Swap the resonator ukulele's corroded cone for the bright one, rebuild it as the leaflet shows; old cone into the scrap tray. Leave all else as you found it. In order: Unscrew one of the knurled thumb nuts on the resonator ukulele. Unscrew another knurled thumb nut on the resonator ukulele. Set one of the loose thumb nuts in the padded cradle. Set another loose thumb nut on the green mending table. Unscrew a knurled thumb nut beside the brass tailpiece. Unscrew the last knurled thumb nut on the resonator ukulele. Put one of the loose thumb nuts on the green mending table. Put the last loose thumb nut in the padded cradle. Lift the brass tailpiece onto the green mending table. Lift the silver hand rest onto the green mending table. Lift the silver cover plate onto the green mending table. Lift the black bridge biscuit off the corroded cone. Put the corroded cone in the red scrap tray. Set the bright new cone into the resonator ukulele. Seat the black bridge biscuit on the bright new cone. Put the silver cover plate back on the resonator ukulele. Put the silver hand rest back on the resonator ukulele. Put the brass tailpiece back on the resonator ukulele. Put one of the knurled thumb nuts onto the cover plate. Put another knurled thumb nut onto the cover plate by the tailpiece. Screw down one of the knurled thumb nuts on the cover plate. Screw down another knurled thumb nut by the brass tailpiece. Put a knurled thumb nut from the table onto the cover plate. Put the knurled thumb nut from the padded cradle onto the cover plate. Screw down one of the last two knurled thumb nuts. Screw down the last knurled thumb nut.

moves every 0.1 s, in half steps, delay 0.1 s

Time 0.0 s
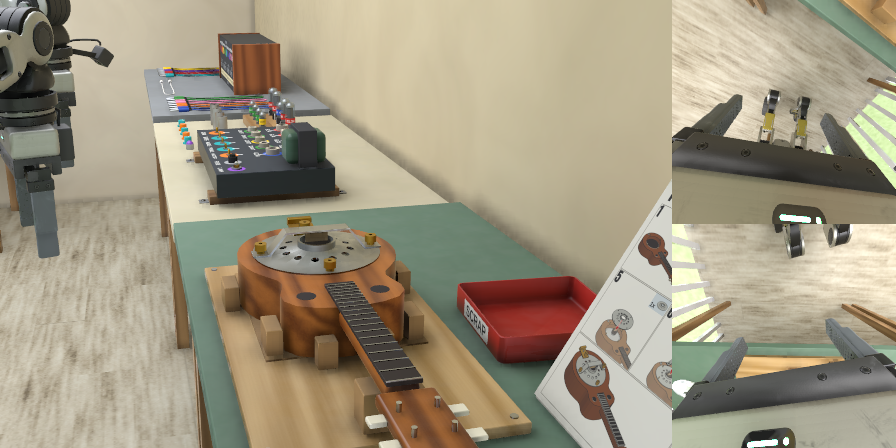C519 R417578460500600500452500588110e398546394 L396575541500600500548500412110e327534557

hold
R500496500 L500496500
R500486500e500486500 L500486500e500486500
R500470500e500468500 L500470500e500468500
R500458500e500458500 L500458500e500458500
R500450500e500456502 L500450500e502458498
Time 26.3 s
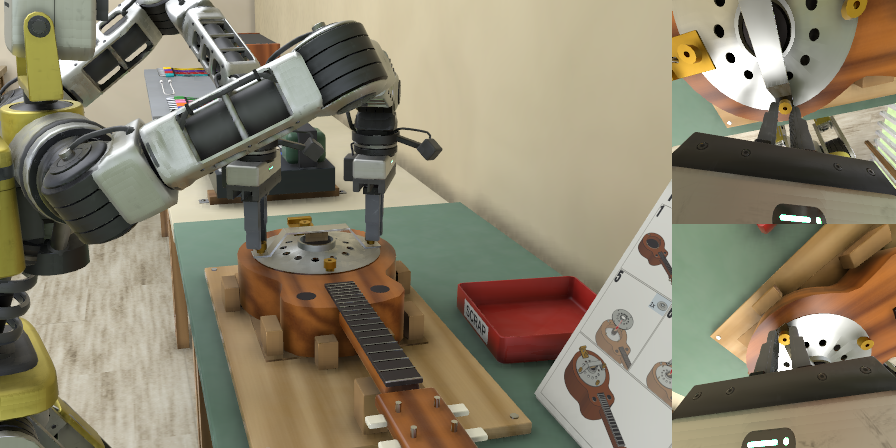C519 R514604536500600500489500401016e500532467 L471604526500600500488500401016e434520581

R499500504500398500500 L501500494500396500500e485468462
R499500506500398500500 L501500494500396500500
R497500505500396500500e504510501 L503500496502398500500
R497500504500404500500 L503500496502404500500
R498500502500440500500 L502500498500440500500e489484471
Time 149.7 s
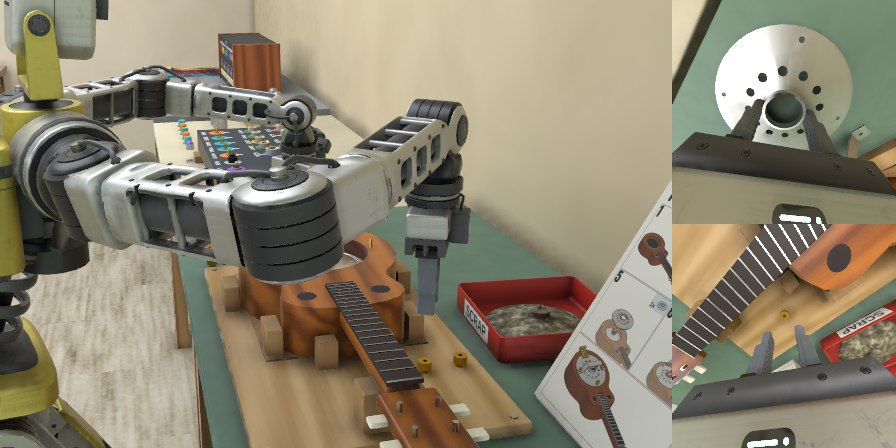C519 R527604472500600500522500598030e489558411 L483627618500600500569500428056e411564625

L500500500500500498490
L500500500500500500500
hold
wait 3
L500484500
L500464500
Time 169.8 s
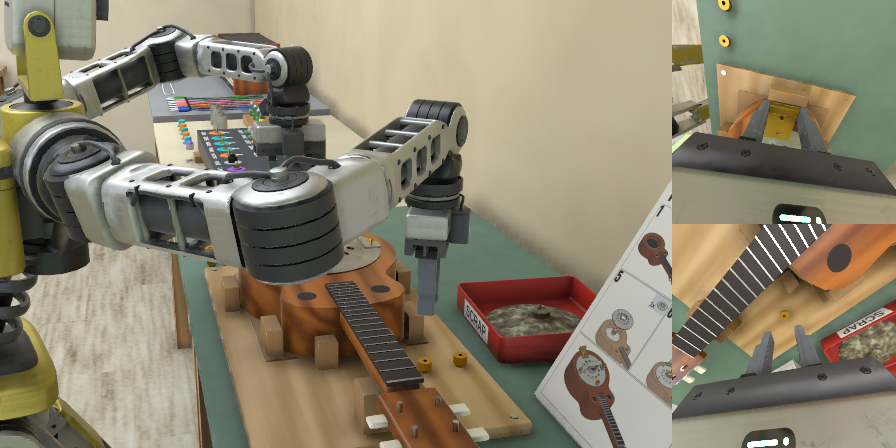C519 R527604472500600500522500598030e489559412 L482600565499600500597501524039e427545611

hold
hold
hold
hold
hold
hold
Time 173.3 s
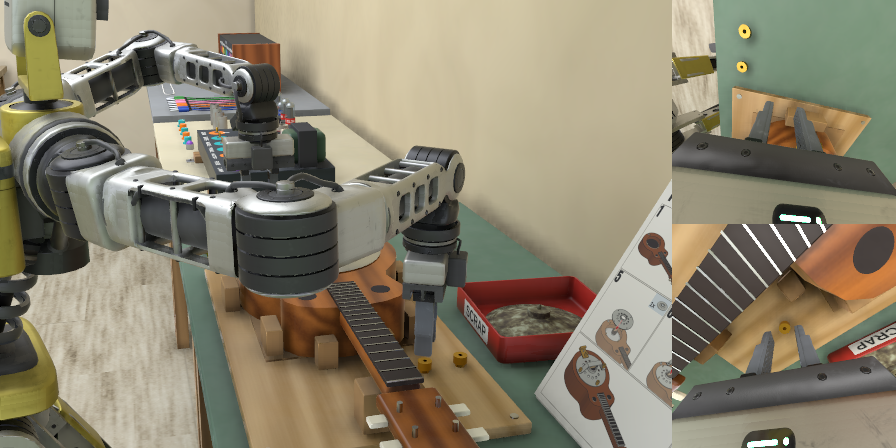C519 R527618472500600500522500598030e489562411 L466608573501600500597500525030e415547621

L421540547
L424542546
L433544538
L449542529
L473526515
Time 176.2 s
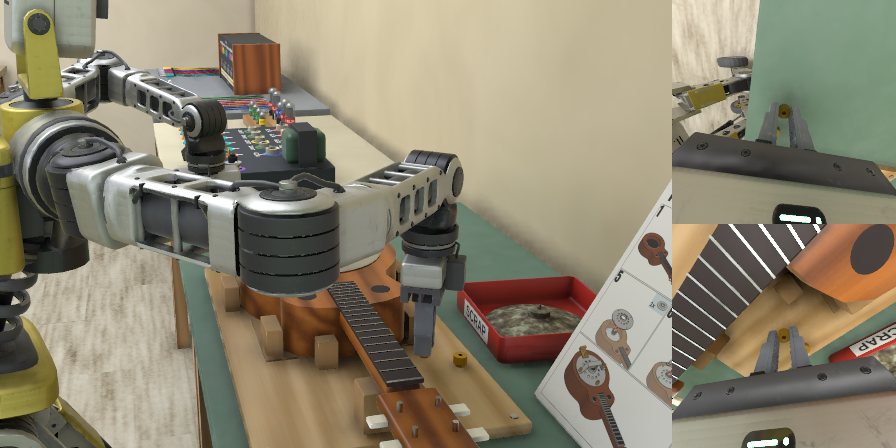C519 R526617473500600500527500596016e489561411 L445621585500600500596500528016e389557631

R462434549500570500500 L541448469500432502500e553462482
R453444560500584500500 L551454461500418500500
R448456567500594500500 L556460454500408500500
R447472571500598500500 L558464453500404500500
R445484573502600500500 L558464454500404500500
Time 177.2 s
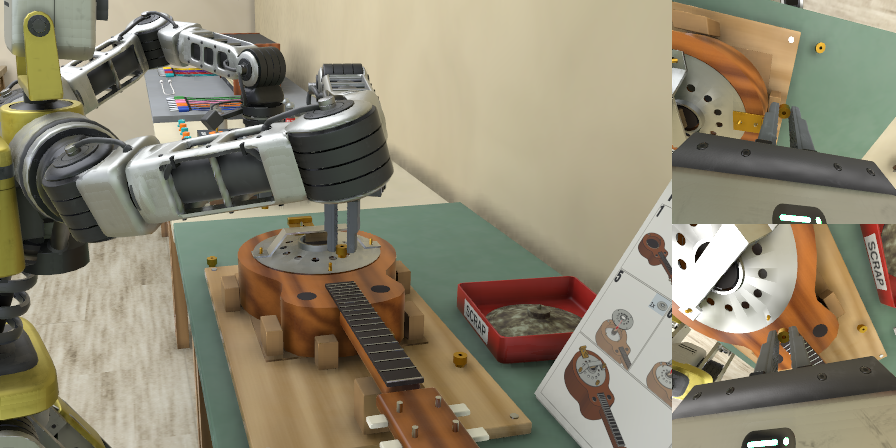C519 R501599507500600499596500472016e501547435 L472598564500600500471500596016e421538613

R491506513 L558496454500402500500e548482442
L551506459500414498500
R500500498500500500500 L541516469500434498500
L524516482500462500500
L507506493500486500500
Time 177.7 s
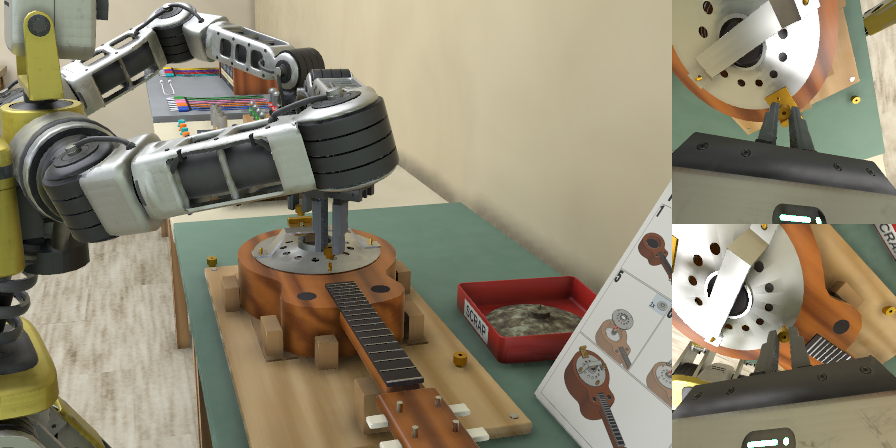C519 R498600510500600500588500453016e502546438 L487599552500600500410500544016e433534599

hold
hold
hold
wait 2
L500502500
R500504500 L500506500
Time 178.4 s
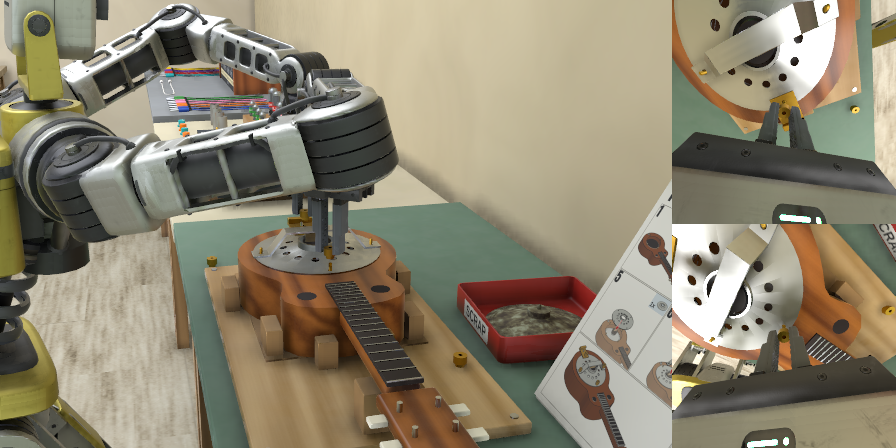C519 R498600510500600500588500453016e502546438 L488600551500600500407500538016e434534598

R502510500 L498508500
R502512500 L498510500
R500510500 L500510500
R500510500 L500510500
R500510500 L500510500
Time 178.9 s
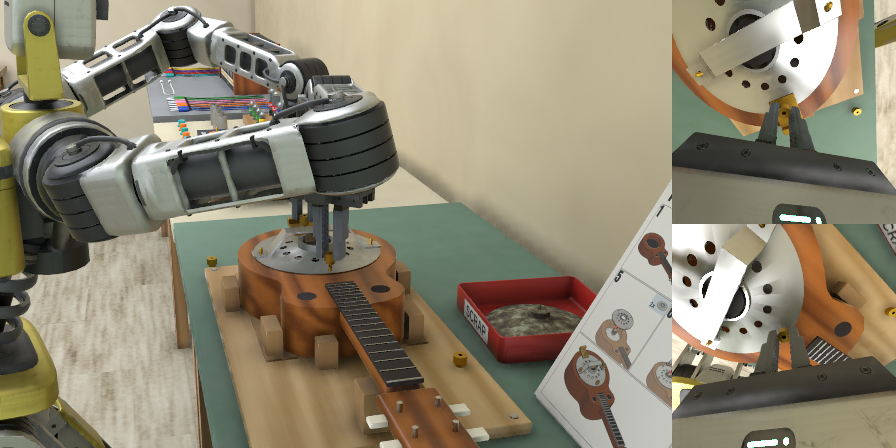C519 R498603510500600500588500453016e502547438 L488602551500600500407500538016e434535598

R500510500 L500510500
R500508500 L500508500
hold
hold
R500502500500550500500 L500502500500548500500
R500502500500598500500 L500502500500598500500
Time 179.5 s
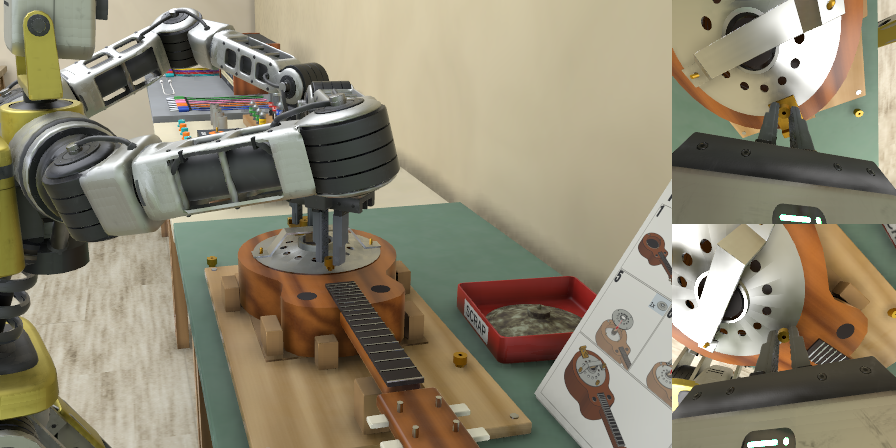C519 R498604510500600500588500453016e503547438 L488604551500600500408500538016e435536598

R500502500500616500500e497490504 L500502502500616500500
R500502500500618500500 L500502502500618500500
R500502500500618500500 L500502502500618500500
R500502500498618500500e498488502 L500502502500618500500
R500502500498618500500 L500502502500618500500
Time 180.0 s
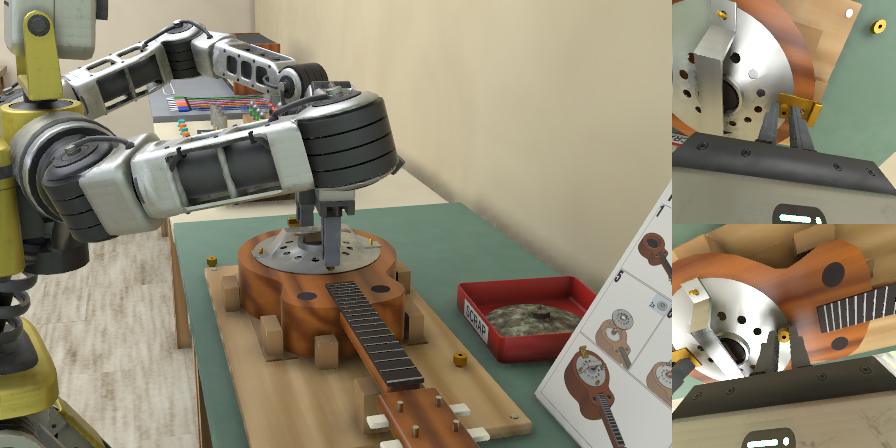C519 R498604510500600500505500400016e502545438 L488604551500600500485500599016e435542601

R500502500500608500500e496486501 L500502502500608500500
R500502500500566500500 L500502502500568500500
R500502500500516500510 L500502502500516500510
R500502500500454500507 L500500502500454502507
R500500502500406500500 L500498500500406500500e497480493
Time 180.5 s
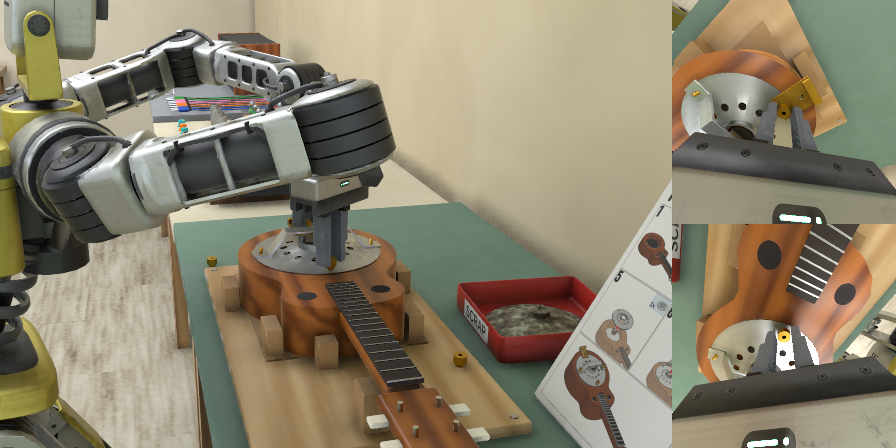C519 R498605510500600500437500422026e501543438 L487604551500600500555500584026e436545602

R500500500500386500500 L500498498500386500500
R500500500500384500500e502506498 L500498498500384500500
R500500500500384500500 L500500500500382500500
R500500500500382500500 L500500500500382500500
R500500500500382500500 L500500498500384500500
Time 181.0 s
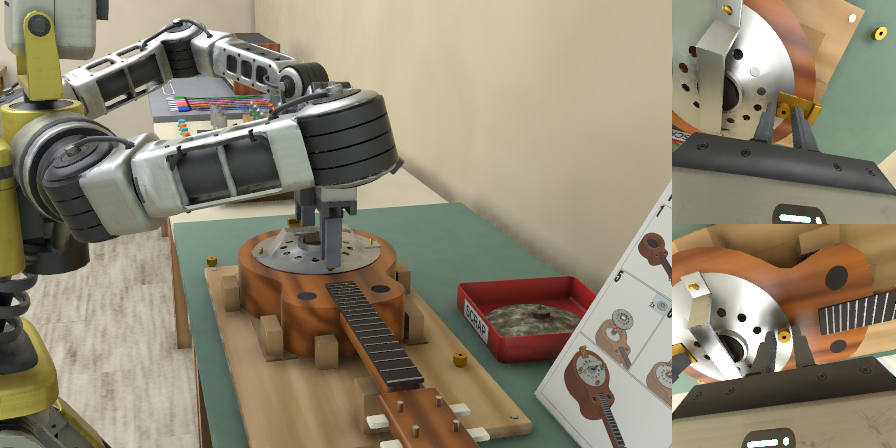C519 R498605510500600500532500405023e502545439 L488604551500600500458500591023e435540600

R500500500500392500500 L500500500500392500500
R500500500500434500500e500500500 L500500500500432500500
R500500500500484500477 L500500500500484500477
R500500500500546500500 L500500500500546500500
R500500500500594500500 L500500502500594500500e503512505
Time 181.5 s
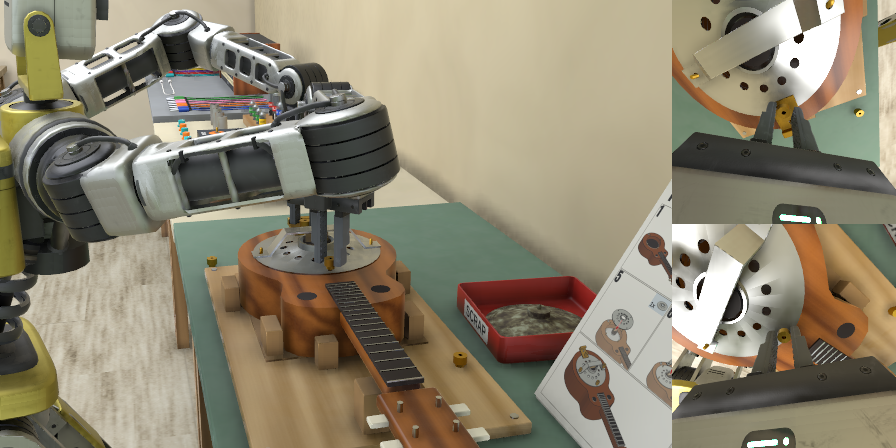C519 R498605510500600500587500451017e503547439 L488604551500600500408500540021e435537599

R500500500500614500500 L500500502500614500500
R500500500500616500500 L500500500500616500500
R500500500500616500500e496486501 L500500500500618500500
R500500500500618500500 L500500500500618500500
R500500500500618500500 L500500502500616500500
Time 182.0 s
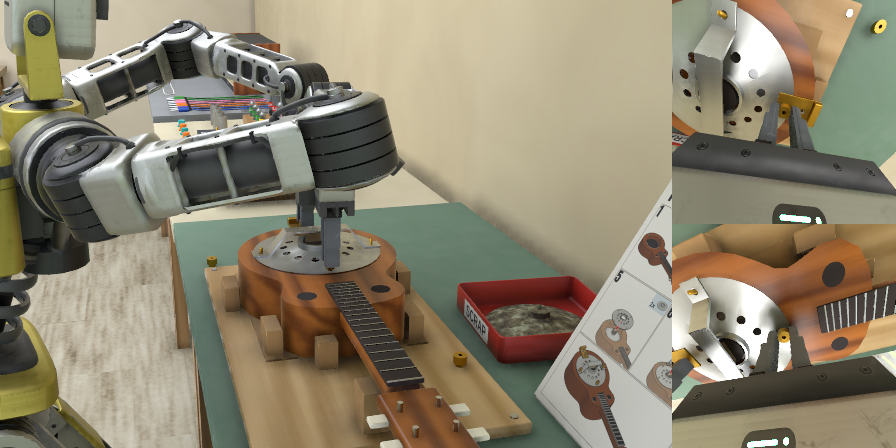C519 R498605510500600500505500400016e502545438 L488604551500600500485500599016e435542601

R500500500500608500500 L500500502500608500500
R500500500500568500500 L500500502500568500500
R500500500500516500510 L500500502500516500510
R500500500500454500507e500498502 L500500502500454500507
R500500500500406500500 L500500500500406500500
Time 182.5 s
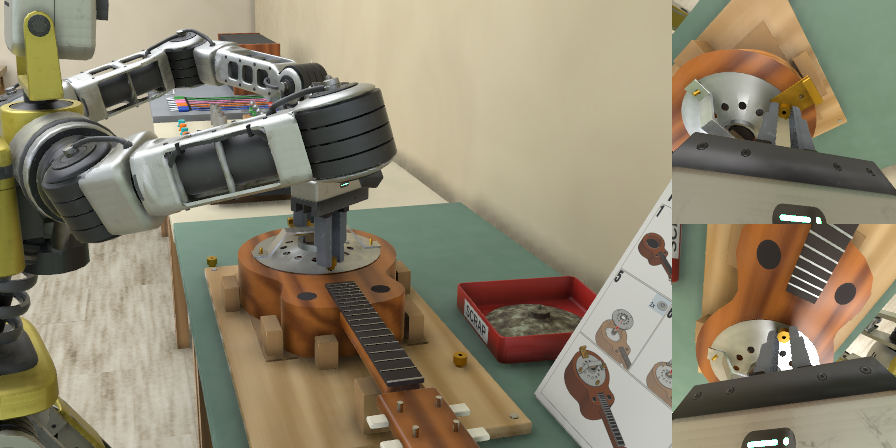C519 R498605510500600500437500422025e502544438 L488604551500600500554500584026e436545602

R500500500500386500500 L500500498500386500500e498476491
R500500500500384500500 L500500498500384500500
R502500500500384500500 L500500500500384500500
R500500500500382500500e502508500 L498500500500382500500
R500500500500382500500 L500500500500382500500
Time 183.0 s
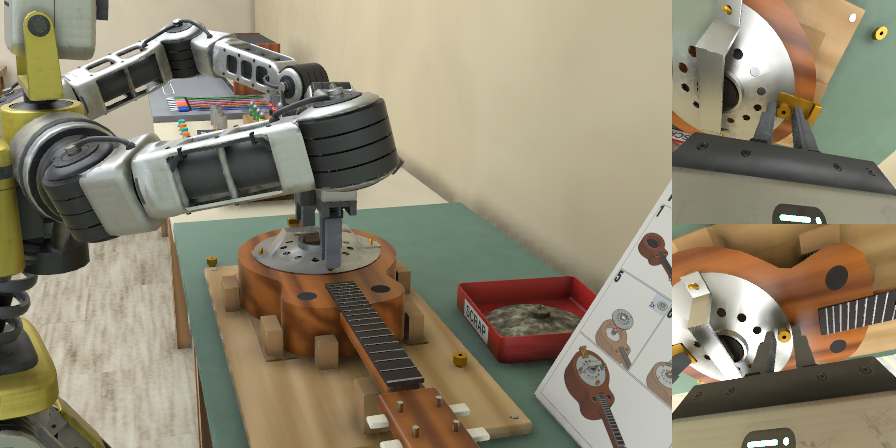C519 R498605510500600500532500405023e502546439 L488604551500600500458500591023e435540600

R500500500500392500500 L500500500500392500500
R500500500500434500500 L500500500500432500500
R500500500500484500477 L500500500500484502477
R500500500500544500500e498492498 L500500500500546502500
R500502500500594500500 L500500500500594500500
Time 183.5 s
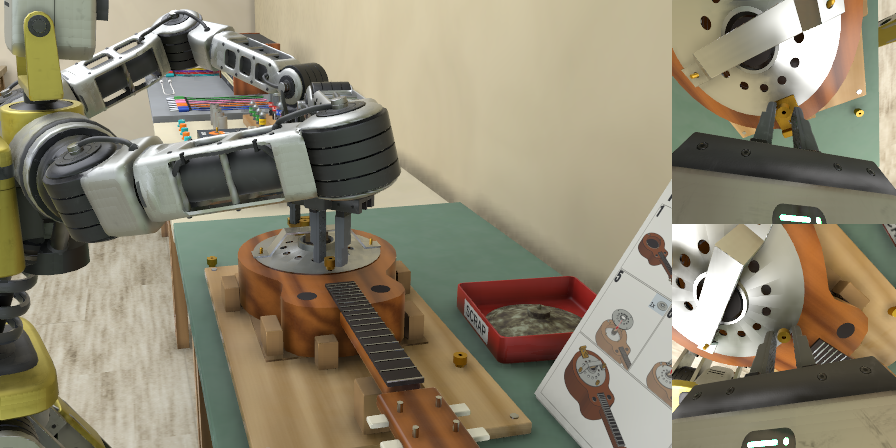C519 R498605510500600500587500451021e503548439 L488604551500600500408500539023e435537599

R500502500500614500500 L500500500500614498500
R500502500500616500500e496486499 L500502500500618500500
R500502500500618500500 L500500500500618500500
R500502500500618500500 L500500500500616500500
R500502500500618500500 L500500500500616500500e501512504
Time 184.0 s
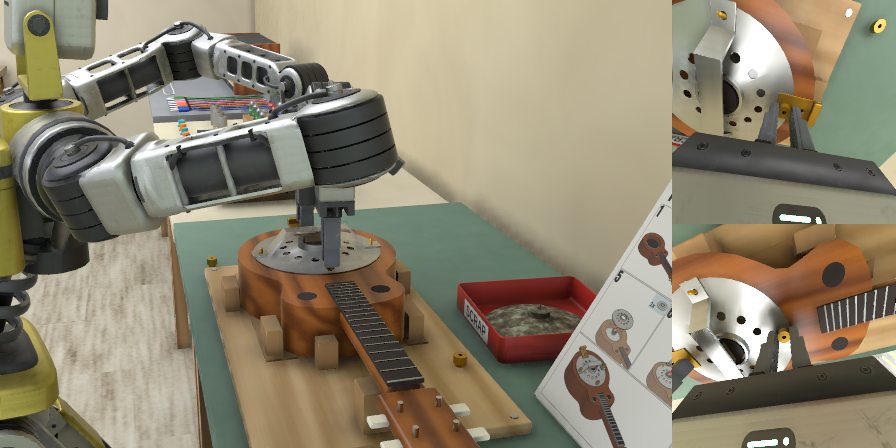C519 R498605510500600500505500400017e502545439 L488604551500600500485500599016e436542601

R500502500500608500500 L500500502500608500500
R500500500500568500500 L500500502500568500500
R500500500500516500510 L500500502500516500510
R500500500500454500506e500498502 L500500502500454500507
R500500500500406500500 L500500500500406500500
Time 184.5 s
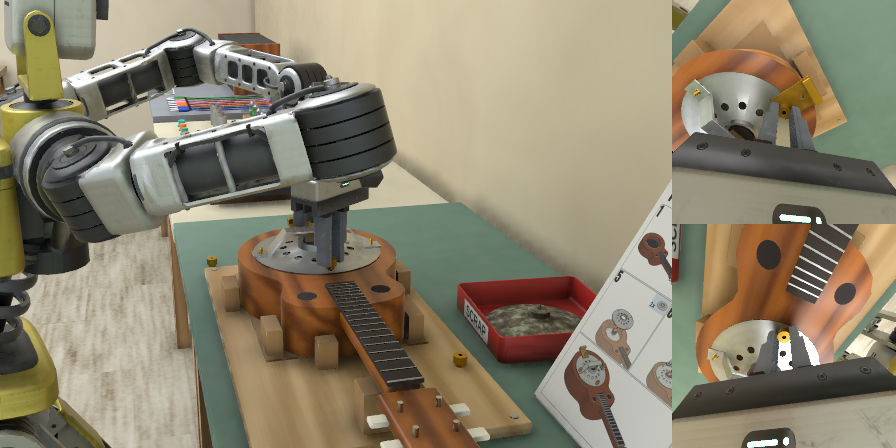C519 R498605510500600500437500422025e502544438 L488604551500600500554500584018e436545602

R500500500500386500500 L500500498500386500500
R500502500500384500500 L500500498500384500500
R502500500500384500500e502508500 L500500500500384500500e496476491
R500500500500382500500 L500500500500384500500
R500498500502382500500 L500500500500382500500
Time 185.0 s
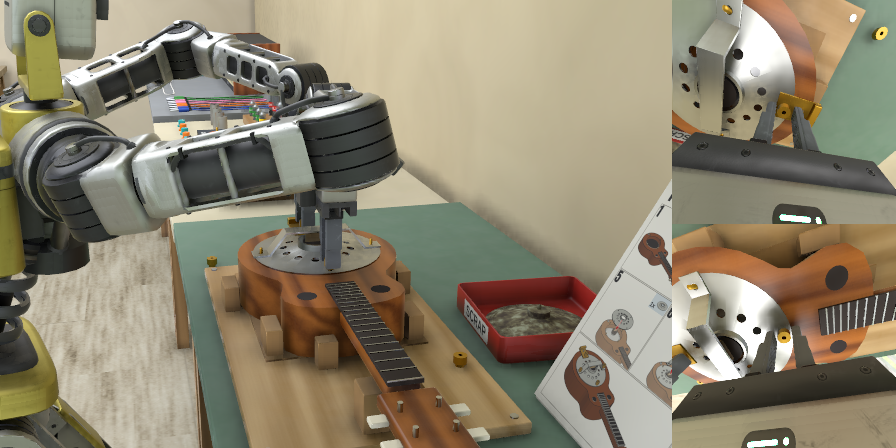C519 R498605510500600500532500405023e502546439 L488604551500600500458500591023e435540600

R500500500502392500500 L500500500500390500500
R500500500500432500500e500498500 L500500500500432500500
R500500500500484500477 L500500500500486500477
R500500502500546500500 L500500500500546502500
R500502500500594500500 L500502500500594502500
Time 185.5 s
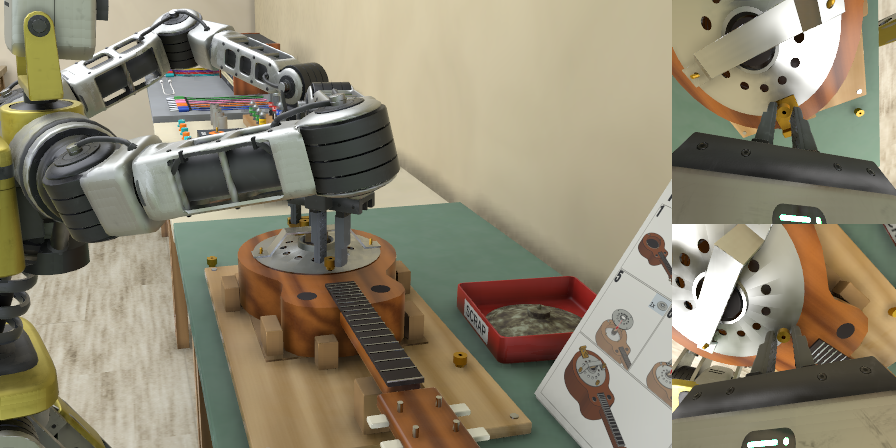C519 R498605510500600500587500451017e503547438 L488604551500600500408500540016e434536599

R500502500500614500500 L500502500500614500500
R500502500500618500500 L500500500500616500500
R500502500500618500500e496486501 L500500500500616500500
R500502500500616500500 L500502500500618500500
R500502500500616500500 L500500502500618500500e501514506
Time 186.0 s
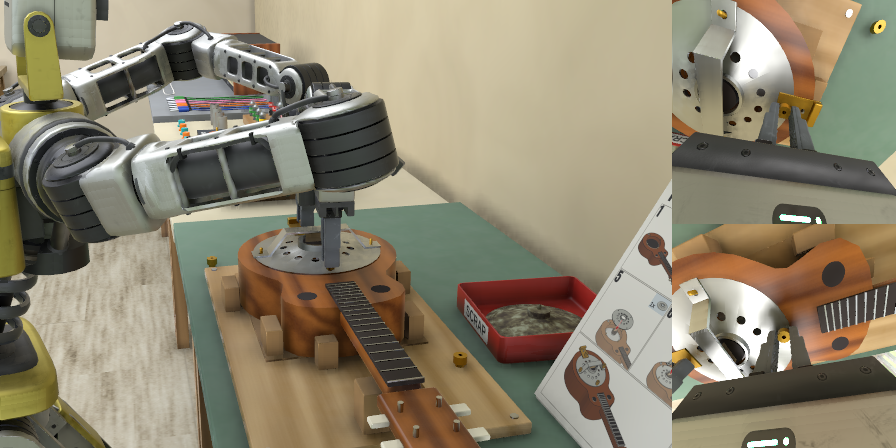C519 R498605510500600500504500400017e502545438 L488604551500600500485500599016e436542601

R500500500498608500500 L500500502500608500500
R500500500498568500500 L500500502500568500500
R500500500500516500510 L500500502500516500510
R500500500500454500506 L500500502500454500507
R500500500500406500500e502506500 L500500500500406500500
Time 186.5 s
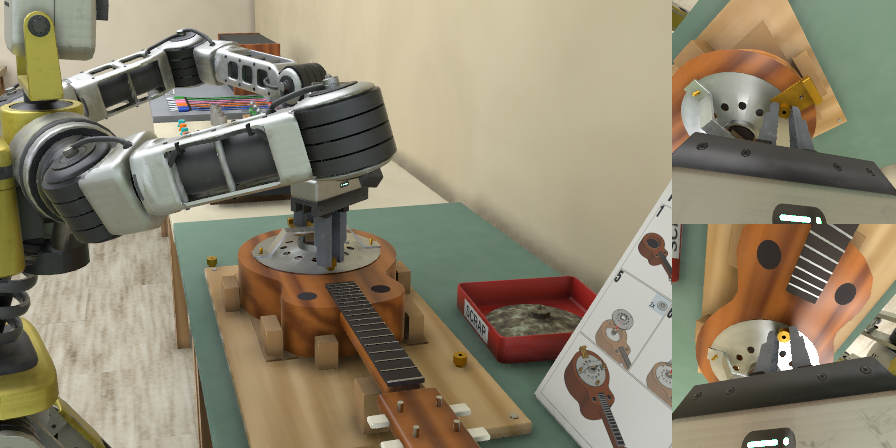C519 R498605510500600500437500422026e501543439 L488604551500600500555500584024e436545601

R500500500500388500500 L500500500500386500500
R500500500500384500500 L500500498500384500500
R500500500500382500500 L500500500500384500500e495476493
R500500500500382500500 L500500500500382500500
R500500500500384500500e502506500 L500500500500382500500
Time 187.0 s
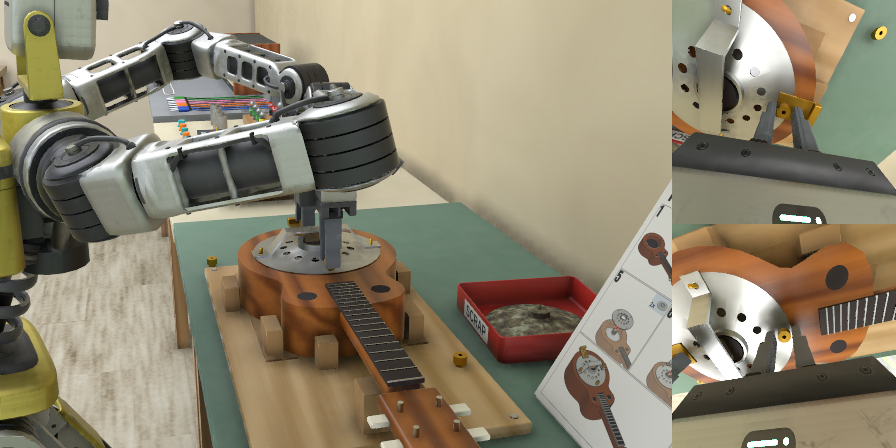C519 R498605510500600500533500406023e502546438 L488604551500600500458500591023e435541600

R502502500500392500500 L500500500500392500500
R502500500500432500500 L500500500500432500500
R500500500500476500500
hold
L500500500500500500500
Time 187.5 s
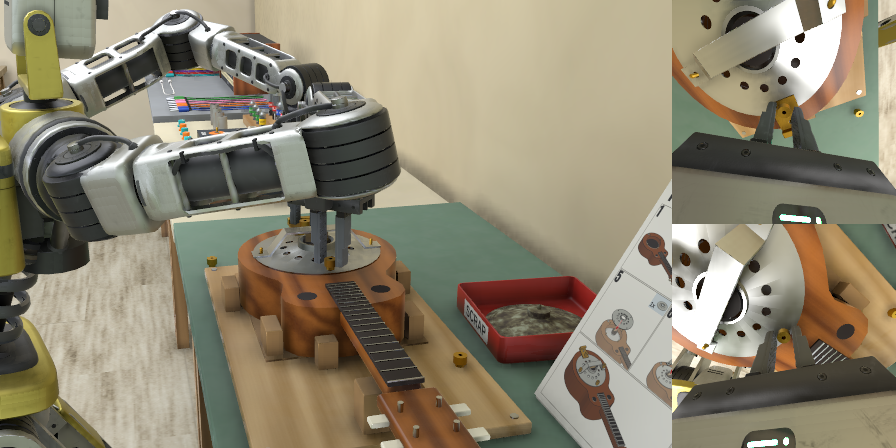C519 R498605510500600500588500453023e503548439 L488604551500600500407500538023e435537599

hold
hold
R500500500500550500477 L500500500500550500477
R500500500500600500500e496488499 L500500500500600500500
R500500500500616500500 L500500500500616500500
R500500500500616500500 L500500500500616500500
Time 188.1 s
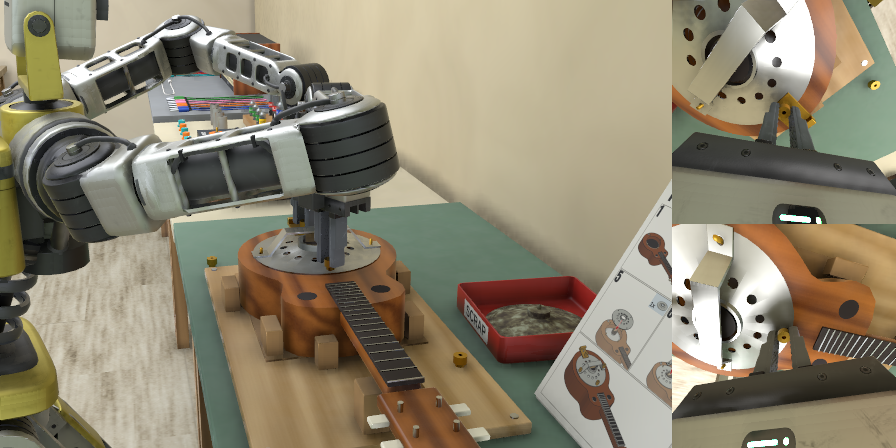C519 R498605510500600500556500417017e502547439 L488604551500600500435500576016e435539599

R500500500500616500500 L500500500500616500500
R500500500500616500500e496484501 L500500500500618500500e501514506
R500500500500618500500 L500500502500618500500
R500500500500610500500 L500500502500608500500
R500500500500568500500 L500500502500566500500
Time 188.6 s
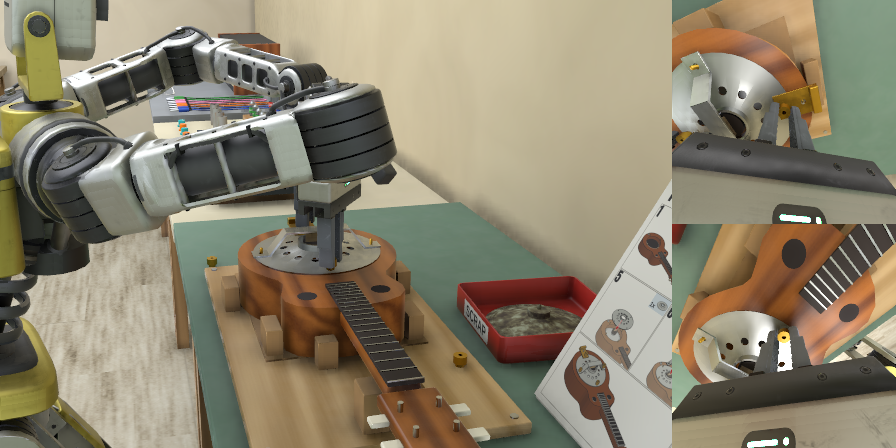C519 R498605510500600500452500412017e502544439 L488604551500600500539500592016e436544601

R500500500500516500510 L500500502500516500510
R500500500500454500506 L500500502500454500507
R500500500500406500500 L500500500500406500500
R500500500500386500500e502506500 L500500498500386500500e497478493
R500500500500384500500 L500500498500384500500
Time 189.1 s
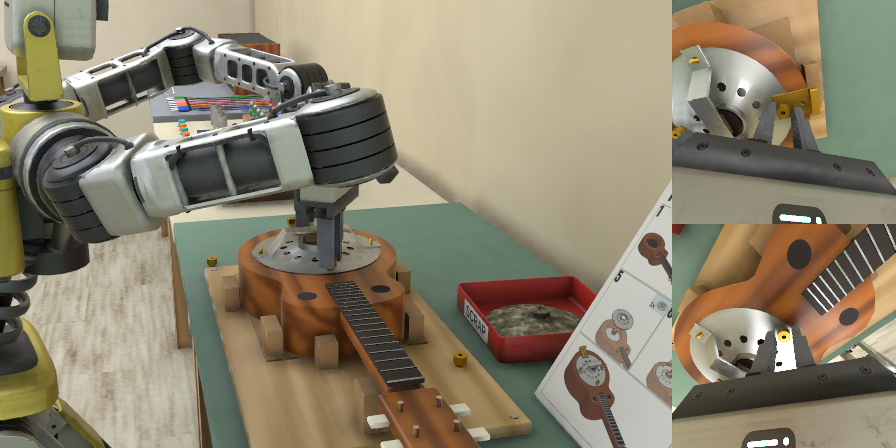C519 R498605510500600500467500406023e502545438 L488604552500600500523500597023e436544601

R500500500500382500500 L500500500500384500500
R500500500500382500500 L500500500500384500500
R500500500500384500500e502506500 L500500500500382500500
R500500500500392500500 L500500500500390500500
R500500500500432500500 L500500500500432500500
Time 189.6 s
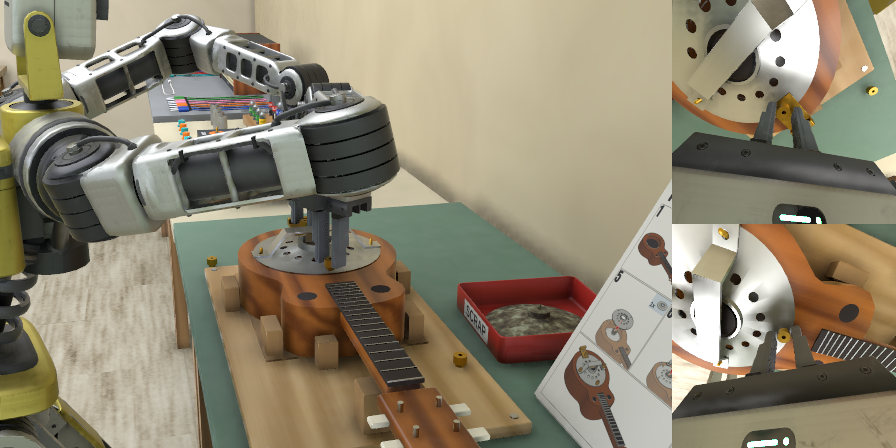C519 R498605510500600500570500429023e503547439 L488604551500600500423500563023e435539599

R500500500500484500477 L500500500500484500477
R500500500500546500500 L500500500500546500500
R500500500500594500500 L500500500500594500500
R500500500500614500500e496486499 L500500500500614500500
R500500500500616500500 L500500500500618500500
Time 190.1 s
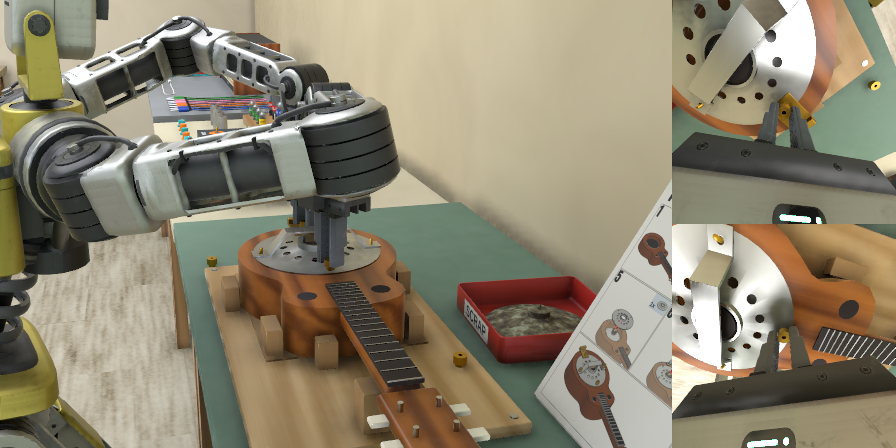C519 R498605510500600500557500418016e503548439 L488604551500600500435500576017e435539600

R500500500500618500500 L498500500500618500500e501514506
R500500500500618500500 L498500500500616500500
R500500500500616500500 L498500502500616502500
R500500500500608500500e496486501 L498500502500610502500
R500500500500568500500 L500500502500568500500
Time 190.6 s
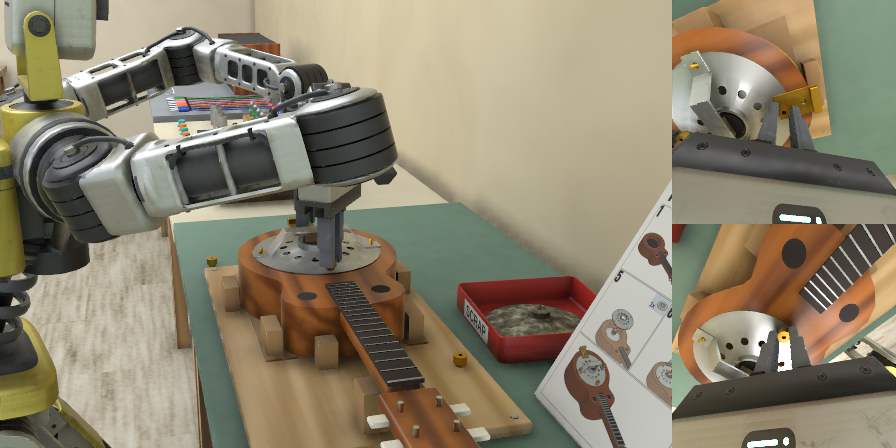C519 R498605510500600500452500412016e502545438 L488604551500600500539500592016e436544601

R500500500500516500510 L500500502500516500510
R500500500500454500507 L500500502500454500506
R500500500500406500500 L500500502500406500500
R500500500500388500500 L500500500500386500500
R500500500500384498500e502506500 L500500498500384500500e498476491
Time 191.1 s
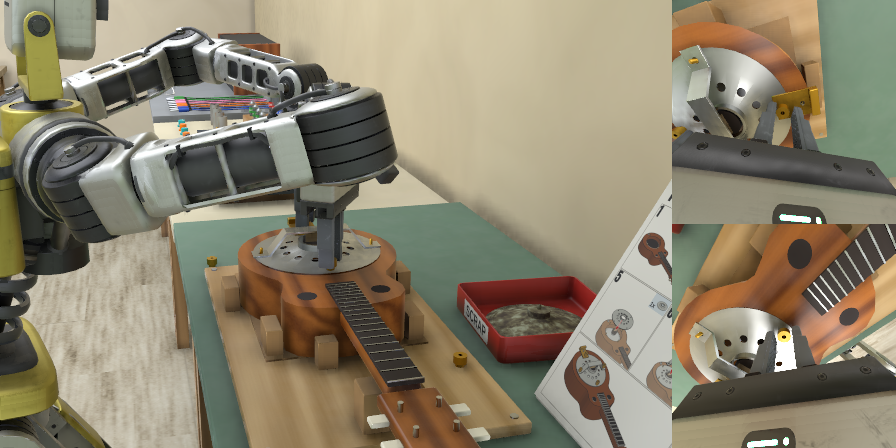C519 R498605510499600500478500402023e502545438 L488604552500600500512500599022e436544601

R500500500500382500500 L500500500500384500500
R500500500500382500500 L498498500500382500500
R500500500500384500500 L500500500500382500500
R500500500500392500500e502506502 L500500498500392500500
R500500500500432500500 L500500500500432500500
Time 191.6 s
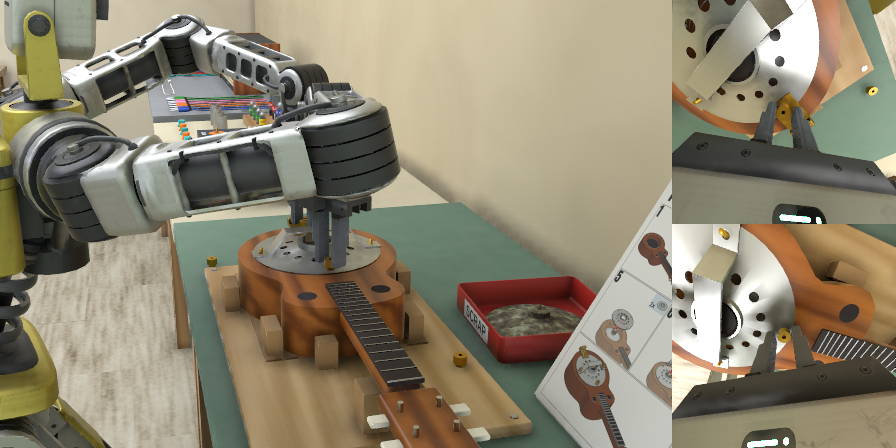C519 R498605510500600500577500436023e503548439 L488604551500600500417500555022e435539600

R500500500500484500477 L500500500500484500477
R500500500500546500500 L500500500500546500500
R500500500500594500500 L500500500500594500500
R500500500500614500500e496486499 L500500500500614500500
R500500500500616500500 L500500500500618500500
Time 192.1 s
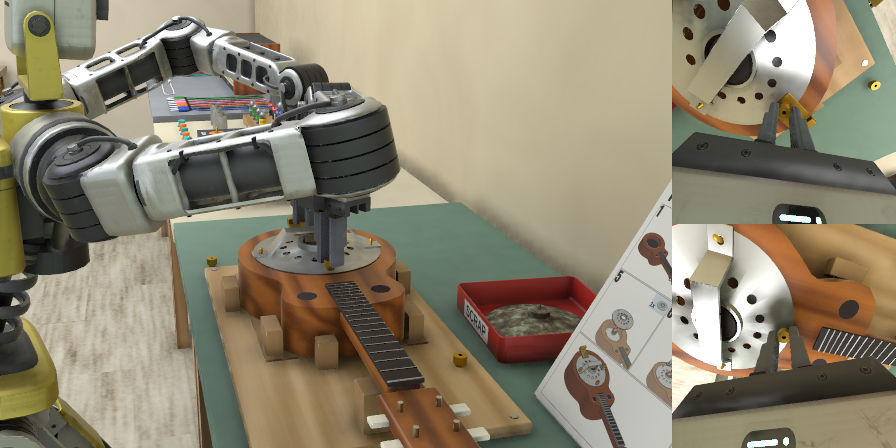C519 R498605510500600500557500418016e503547439 L488604551500600500435500576017e435539600

R500500500500616500500 L500500500500618500500
R500500500500618500500 L500500500500616500500e501512504
R500500500500618500500 L500500500500616500500
R500500500500608500500e496484501 L500500502500608500500
R500500500500568500500 L500500502500568500500
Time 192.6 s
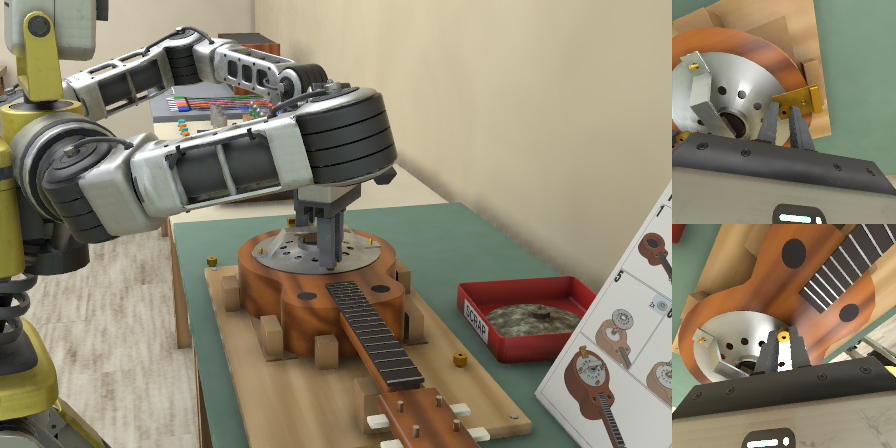C519 R498605510500600500452500412016e502545438 L488604551500600500539500592017e436544601

R500500500500516500510 L500500502500516500510
R500500500500454500507 L500500502500454502506
R500500500500406500500 L500500500500406500500
R500500500500386500500 L500500498500386500500
R500500500500384500500e502506500 L498500498500384500500
